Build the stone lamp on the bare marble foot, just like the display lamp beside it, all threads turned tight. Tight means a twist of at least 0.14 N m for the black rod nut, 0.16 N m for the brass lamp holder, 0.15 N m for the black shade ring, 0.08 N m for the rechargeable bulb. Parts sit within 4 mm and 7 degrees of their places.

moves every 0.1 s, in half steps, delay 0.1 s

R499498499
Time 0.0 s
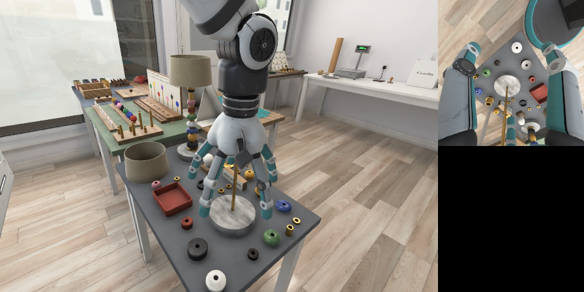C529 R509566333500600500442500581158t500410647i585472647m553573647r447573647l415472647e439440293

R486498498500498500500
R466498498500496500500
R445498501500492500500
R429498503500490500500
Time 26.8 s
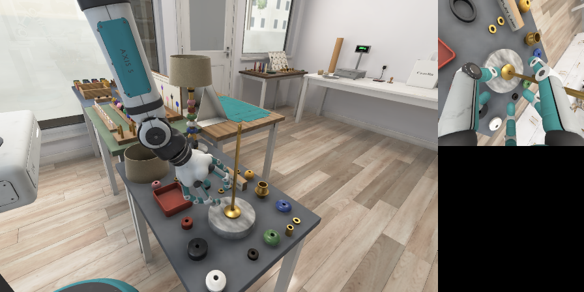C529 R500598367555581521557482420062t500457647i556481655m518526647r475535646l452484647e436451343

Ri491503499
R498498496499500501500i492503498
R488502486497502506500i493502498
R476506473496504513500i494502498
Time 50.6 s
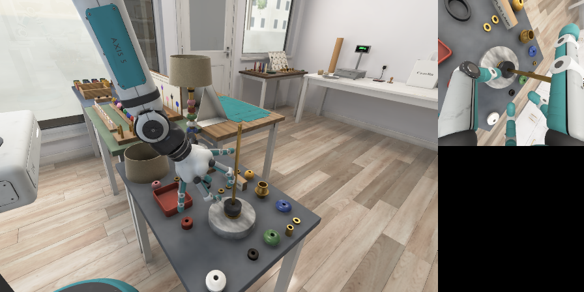C529 R500593365556580520555482419067t500458644i608465633m525534644r475533644l388463629e432448340

R468508514497494509500t500507492m496495492r504495492
R453518533495490517500t500509490m494493489r505493489
R450530560491484524500t500510493m494492492r506492492
R473534584490482529500t500508496m494492496r506492496
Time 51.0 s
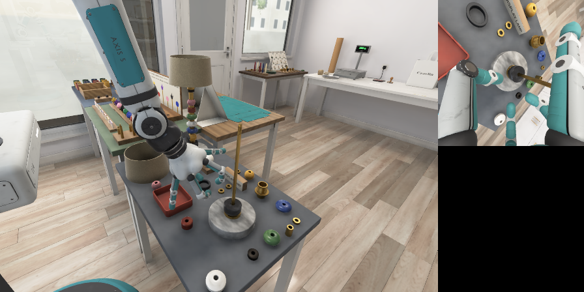C529 R493597371548585521561484423050t500467635i610464632m519527635r480527635l388463629e431447342

R514532600488484527500t500506499m498497499r502497499
R545530604488486525500m498497500r502497500
R558526605490490523500t500503500m498497500r502497500
R562522607489492520500t500495501m498497498r502497498l501500501
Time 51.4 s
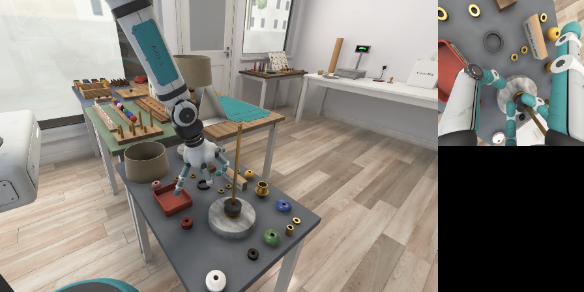C529 R499605395526595516573492432036t500475633i610464632m515521633r485521633l387463629e438458357

R562522604489492517500t500505495i500501500m494491495r506491495l504501504
R562522598489492517500t500503498i503500497m499499499r501499499l499500500
R559520590491494516500t500509496i501500499m498497498r503497498l502501502
R556518584492496514500t500510496i499500501m497495497r504495497l504501503
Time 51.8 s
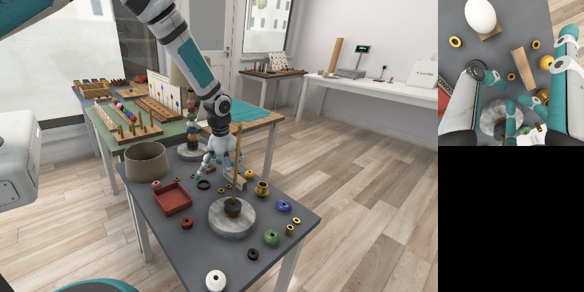C529 R510610414513599509577496436026t500477630i608465633m512517630r488516630l388464630e445471366

R548516575492496512500t500498502i502499498m502502502r498502502l498499498
R543514565493496510500i506498494
R539510558495498509500i504499497l493498494
R533508547496500507500i504499496l497499497
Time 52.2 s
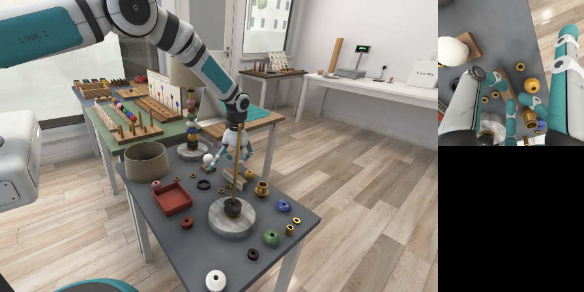C529 R520614430503600502579499439028t500478632i609465633m513518632r487517632l389464631e451491375

R522504532496500504500i504499496l499500499
R510500515l499500499
hold
hold
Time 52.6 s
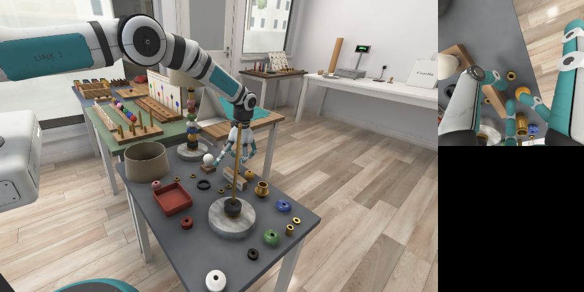C529 R524615436500600499579500439031t500476632i613464629m514519632r486518632l389464631e454505379

R498520496
R500544497
R500560497
R500558497
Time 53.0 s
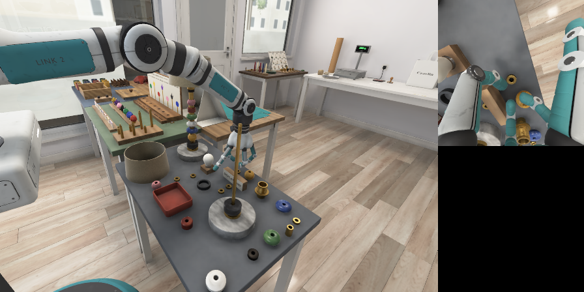C529 R524622436500600499579500439031t500476632i613464629m514519632r486518632l389464631e454509379

R500546497
R500530497
R500522497
R500518497
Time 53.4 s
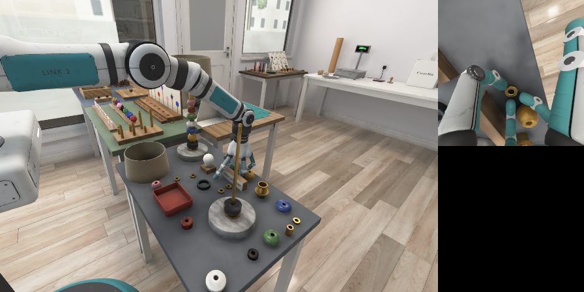C529 R524632436500600499579500439031t500476632i613464629m514519632r486518632l389464631e455517380

R500510497
hold
Rt500500501r500501501
Rm500501501
Rt500501501m499500501r501500501
Rt500504501m497497501r503497501
Rt500505501
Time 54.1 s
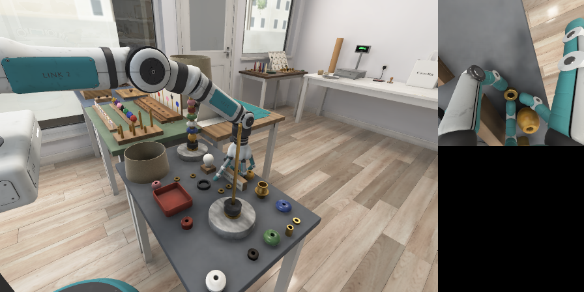C529 R524633436500600500579500439030t500477632i613464629m514519632r486518632l389464631e455520380

Rm497496500r503496500
Rt500504500m497496500r503496500
Rt500499500m497496500r500500501
Rt500501499i499500501m499499499r501499499l499500499
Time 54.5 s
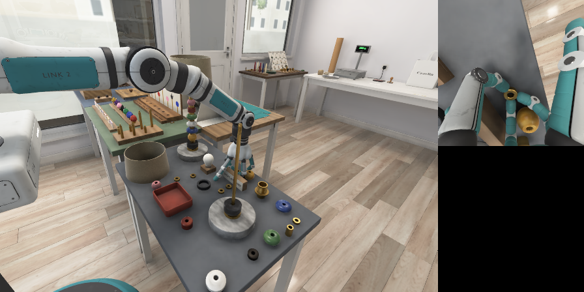C529 R524633436500600500579500439020t500482633i613464629m510515633r489515633l389464631e455520380

Rt500506496i496501504m498496496r503496496l501500501
Rt500510493i494502505m496494494r505493494l504501503
Rt500510493i494502505r505493494l506502505
Rt500509494i494502505r505492495l507502505
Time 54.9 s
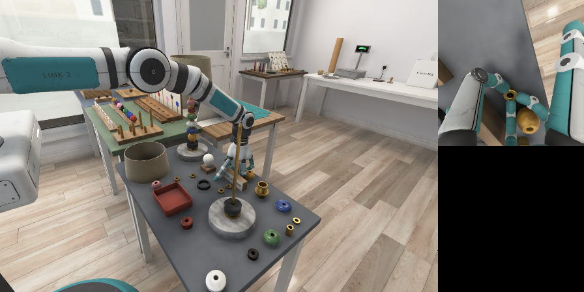C529 R524633436500600500579500439018t500483631i610464632m510513631r490515631l390464632e455520380

Ri494502505
Ri494502505l506502505
Ri494502504l506502505
Ri494502504
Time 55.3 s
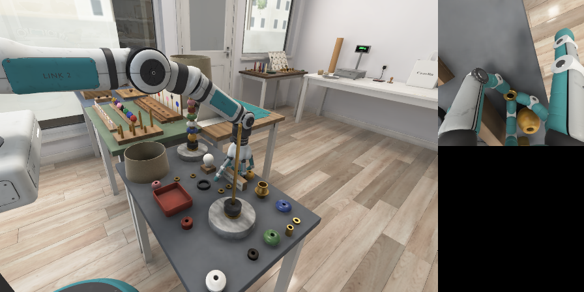C529 R524633436500600499579500439018t500483631i603467638m510513631r490515631l392465633e455520380

R499498499
R499486499i495501503m495494496l506502505
R500468497
R500442492t500507495m496496497r503493495l506502505
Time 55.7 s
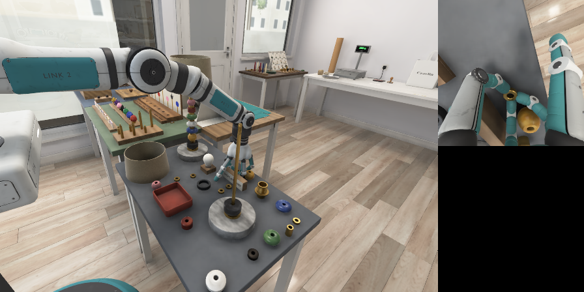C529 R524632436500600499579500439018t500483631i596469642m510513631r490515632l396466637e455517380

R501422482t500505497i498501501m497497498r502494497
R506406462500504500500
R508398445500506500500i498501501r502494496
R509396435501508501500t500507495r503493495
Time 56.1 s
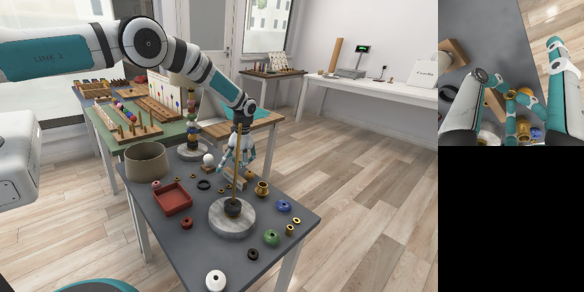C529 R524615430500600500578499437018t500483632i593470644m509514631r489514632l400468640e454497375

R506396435501508501500i498501501m497495497r504493495
R509396435499506501500t500509494m496494496r505492494
R508396436499506501500
R508398436499508501500i499500500
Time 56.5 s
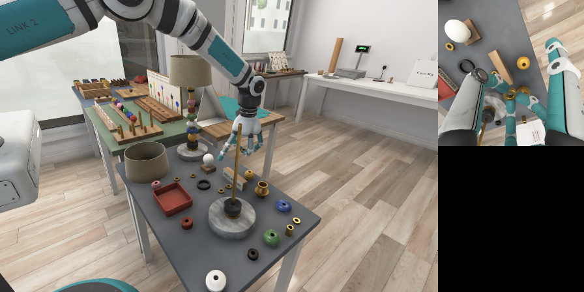C529 R526595418500600501575500434018t500483632i592470644m509513631r489514632l400468640e452482368

R508398436499508501500i499500500
R505398433500508500500
R500400429500508500500i499500500
R490404425499508501500t500507495i498501501m497496497r504492495
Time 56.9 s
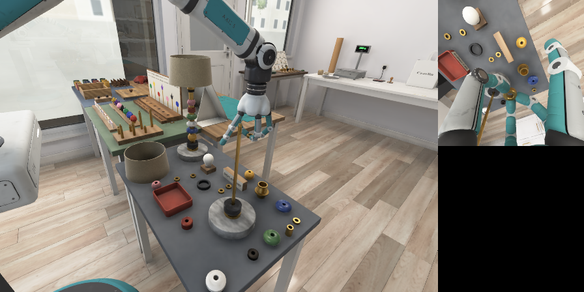C529 R528573404500600501571500429018t500483632i590471645m509513631r490514632l400468640e447467358

R482410423499508501500t500508494m497495496r504492494
R470418418499508501500t500509494r504491494
R461424415499508501500
R457436420500508500500
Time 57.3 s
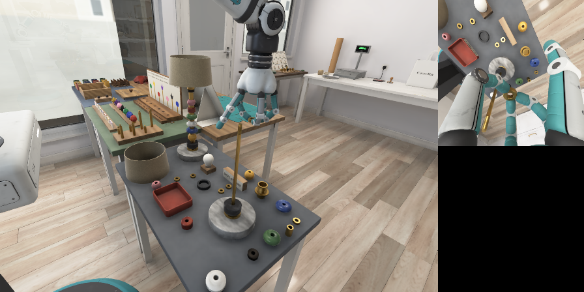C529 R524553388500600500566500425018t500483632i589471645m509513631r489514632l400468640e437453347

R456446427500508500500
R464462445499506501500
R475476463497504500500
R488490481t500507495m497496497r504492495
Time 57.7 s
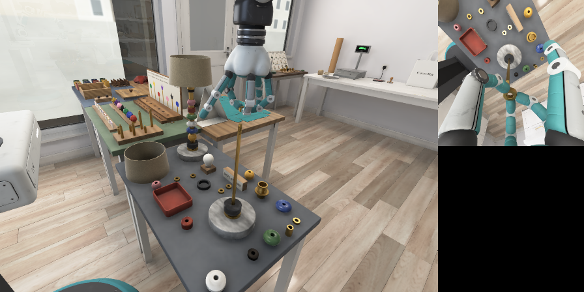C529 R515541372500600501562500422018t500483632i588472646m509513631r489514632l400468640e425444339

R495496493500502500500t500506496m498497498r503494496
hold
hold
R500518500t500505496m499497498
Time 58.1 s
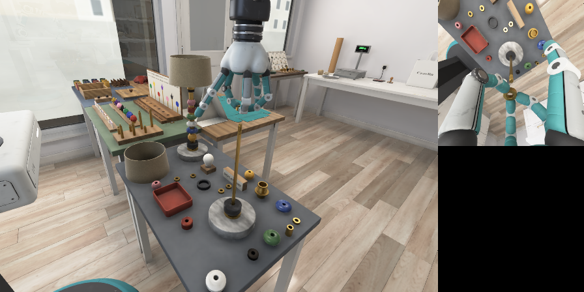C529 R514540370500600500561500421018t500483632i588472646m509513632r489514632l400468640e423443337

R504538501t500505497m499498499r502494496
R503540500t500504497i501500500r502495497
R500530500m499499499
R499522499
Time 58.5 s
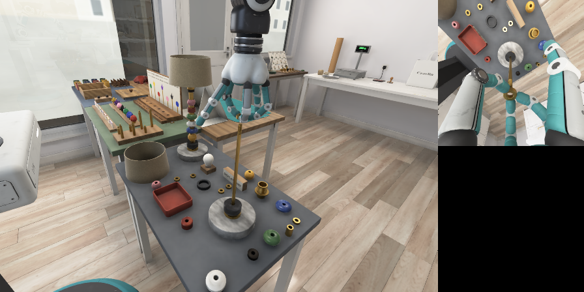C529 R514547370500600500561500421018t500482632i589471645m509513632r489514632l400468640e426444338

R499520499m500499499
R500522497r501496497
R499526499t500504498
R499526499
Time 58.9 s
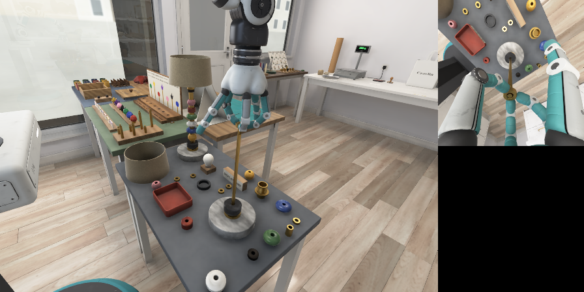C529 R514552370500600500561500421019t500482632i589471645m510514632r489514632l400468640e428445339

R499524499t500503498
R499514499
hold
hold
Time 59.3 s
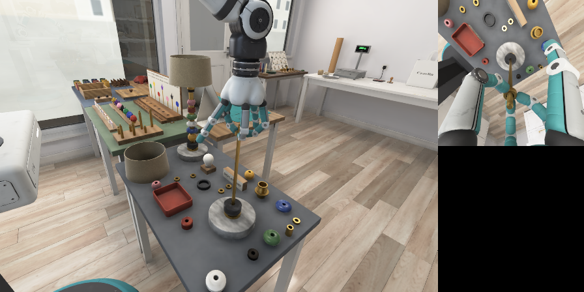C529 R514557370500600500561500421019t500482632i589471645m510514632r489514632l400468640e430446340

R499498499m502502500r502496498l498499498
hold
Rm503503502
Rm503504503l498499498
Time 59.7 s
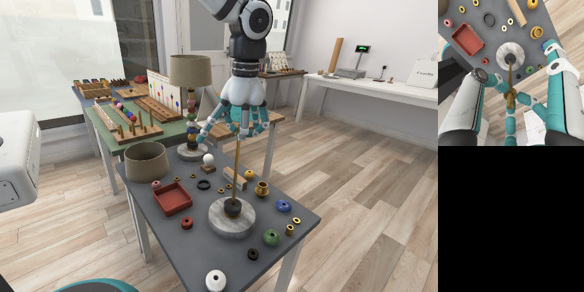C529 R514557370500600500561500421021t500482632i589471645m511515632r489514632l400467639e430446340

Rm503504503l498500498
Rm503504503
Rm503504503l498499498
Rm503504502l497499497
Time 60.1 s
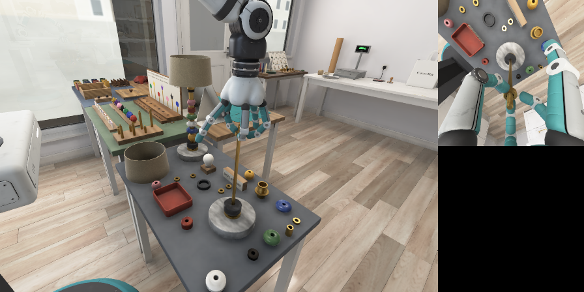C529 R514557370500600500561500421024t500482632i589471645m514520635r489514632l398467637e430446340

hold
hold
R499504499503500494500m504506503l493498494
R499508499505500486500
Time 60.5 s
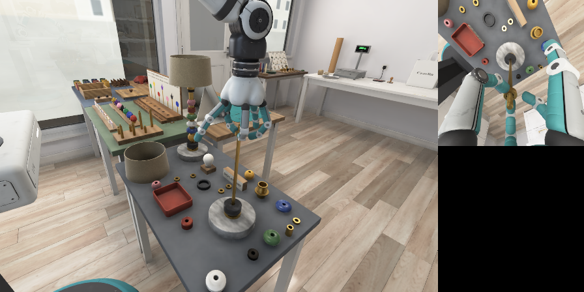C529 R514557370500600500561500421027t500482632i589471645m517523637r489514632l395466635e430446340

R497508497506500481500m503504503
R497508497508500480500
R497510497508500477500
R497510497508500477500
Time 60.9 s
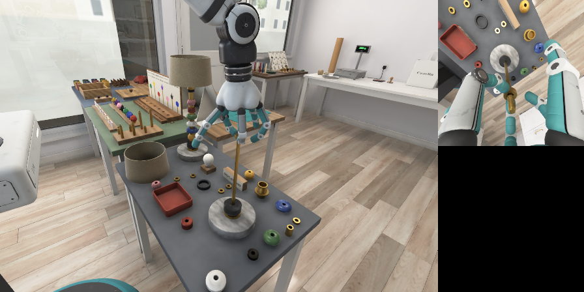C529 R514559370513599505561496421031t500482632i589471645m521528640r489514632l390464630e425443338

R499508499508500477500
R499508499509500476500
R497510497509500478500
R497508497509500478500
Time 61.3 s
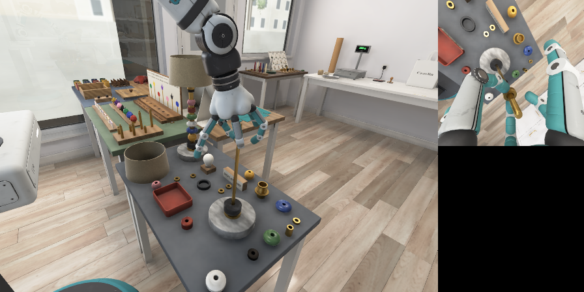C529 R515562371530595510559490420031t500482632i589471645m521528641r489515632l390464630e420441336

R499510499508500477500
R499510499508500477500
R497512497508498477500
R497518497509500478500
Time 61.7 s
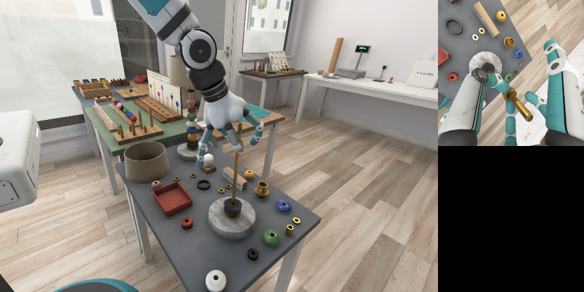C529 R515564371547587517557484419031t500483631i589471645m521528641r489515632l390464630e416439335

R499540499506500484500
R500562497
R499576499
R499578499501500499500
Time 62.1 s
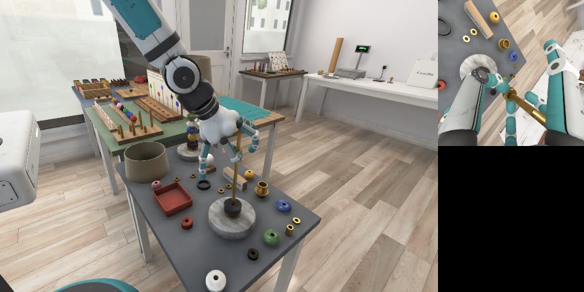C529 R515572371555581520556482419031t500483631i589471645m521528641r489515632l390464630e421441337

R499576499
R499576499
R499576499
R499576499
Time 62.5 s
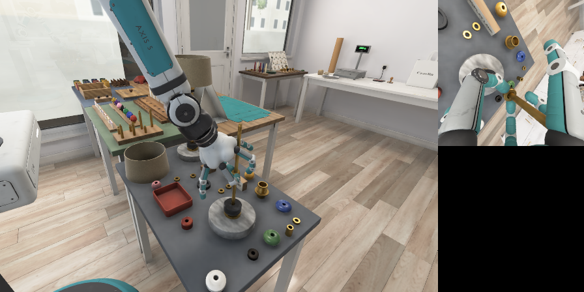C529 R515591371555581520556482419031t500483631i589471645m521528641r489515632l390464630e437452342

R500576497
R500574497
R499560499
R499544499
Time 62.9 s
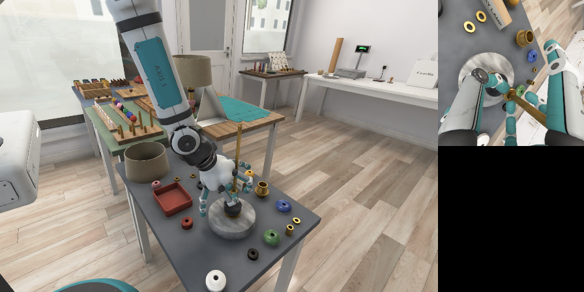C529 R515608371555581520556482419031t500483631i589471645m521528641r489515632l390464630e448462346

R499530499
R499522499
R500512500
hold
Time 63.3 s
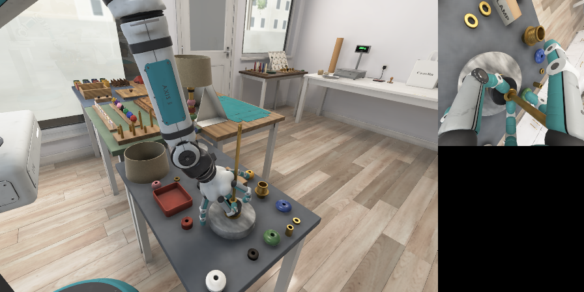C529 R515614371555581520556482419031t500483631i589471645m521528641r489515632l390464630e451466347

hold
hold
Rt500501499r501498499
Rt500499500r500499500l499500500
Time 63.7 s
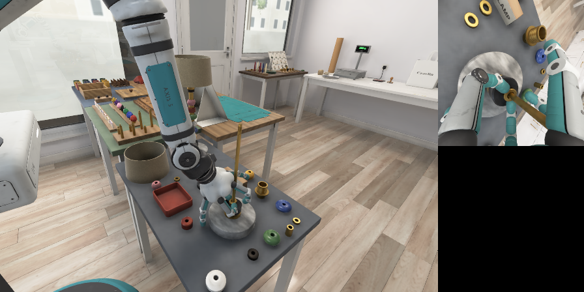C529 R515614371555581520556482419031t500483631i589471645m521528641r490515632l390464630e451466347

R499498499m500501501r499500500l499500500
Rt500499500m501501502r499501500l501500500
R499500499t500499500m501501502r499501500
Rt500499500m501501502r499501500
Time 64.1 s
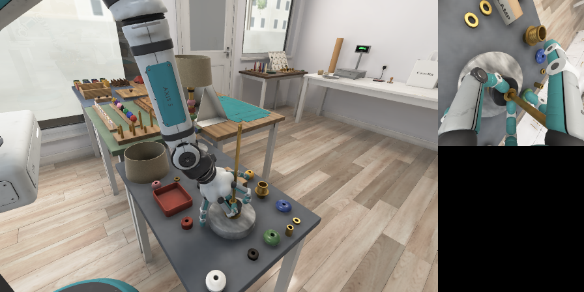C529 R515614371555581520556482419033t500481631i589471645m521529642r489516632l389464630e451466347

Rt500498500m500500501
R497498497m499499498r498501500
Rt500498501m499498497
Rm499498497
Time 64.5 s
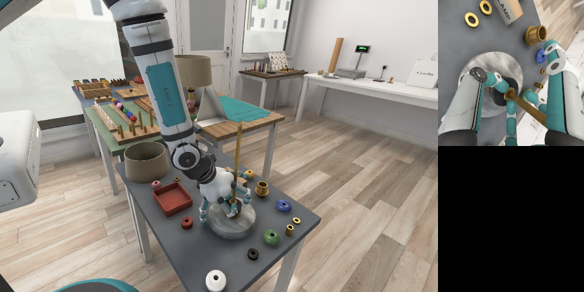C529 R515614371555581520556482419035t500480631i589471645m522530643r489517631l392465632e451466347

R494490497m499498497
R488472495m499498497
R478452491t500497501i509497495m499499497r498502501l498499499
R464436486t500495501i513495492m500500497r497505501l496499498
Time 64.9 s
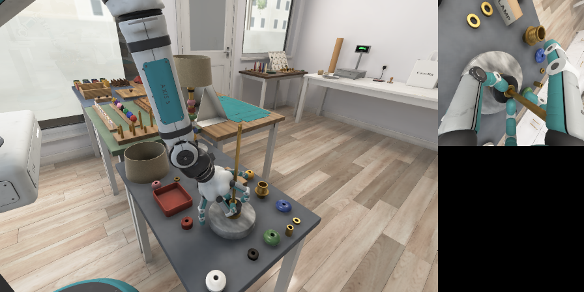C529 R514612370555581520556482419034t500479632i589471645m520527639r488517631l392465632e449464347

R454432482t500495500i513495492m500501497l499500500
R450438481t500497500i512496491m500500497l499500500
R457450485i511496491m499500497l499499499
R470464488i509497493m499499498l498499499
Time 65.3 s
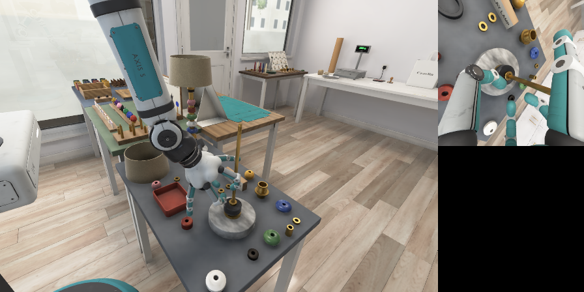C529 R503597366556581520556482419041t500474632i605466636m519526634r485522632l389464630e434449341

R483480492m499498499
R491492495m499498499
Ri501500499m498498499
Rm498498500
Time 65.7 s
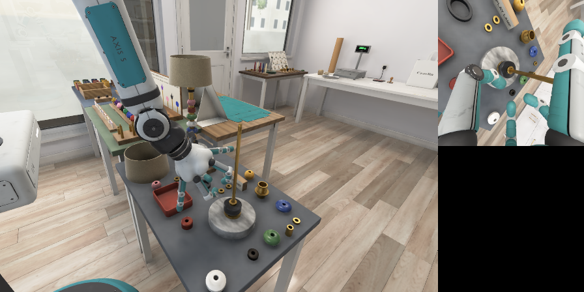C529 R500593365555581520556482419040t500473632i611464631m518525633r485522632l387463629e431447340

Rm498498500
Rt500497502i501500499m500500502r498502502l501501501
Rt500484511i494502504m508511511r490513511l508503506
Rt500462517i485505511m522530517r477531517l517506513
Rt500452512i479507513m531543512r468543512l522507514
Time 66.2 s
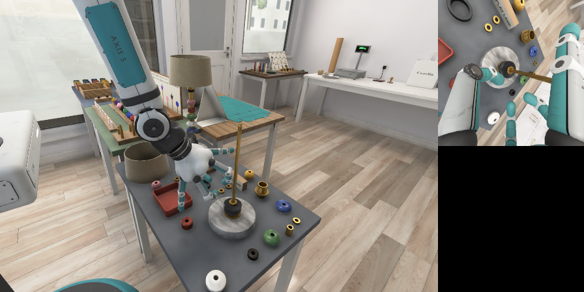C529 R500593365555581520556482419057t500463640i606466635m521529640r479529640l392465633e431447340

Rt500459503i483505508m528538502r473538502l519506511
Rt500472497i491503503r484522497
Rm507509497
hold
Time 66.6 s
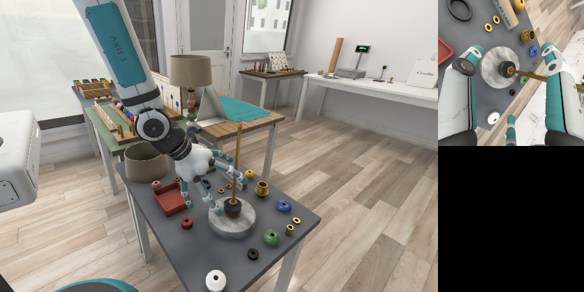C529 R500593365555581520556482419158t500412647i585472647m552572647r448572647l413472646e431447340

hold
R477500504497494503500t500508500i497501500m498497500r502498500l504501501
R454504509493486505500t500512500i494502500m496494500r504495500l508502500
R431510521488476508500t500512500i491503500m494492500r505492500l510503500
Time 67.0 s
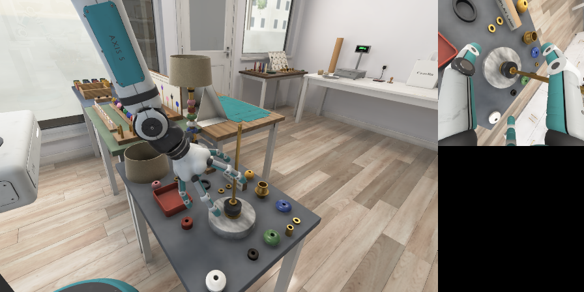C529 R495594366553582521560481422153t500417647i582474647m550569647r450570647l418473647e429446341

R423514533483468512500t500509500i491503500m494492500r506492500l510503500
R438516543481464515500t500506500i490503500m494492500r506492500l509503500
R462518552481462515500t500504500i490503500m494492500r506492500l510503500
R500520565481462515500t500504500i490503500m494491500r506492500l510504500
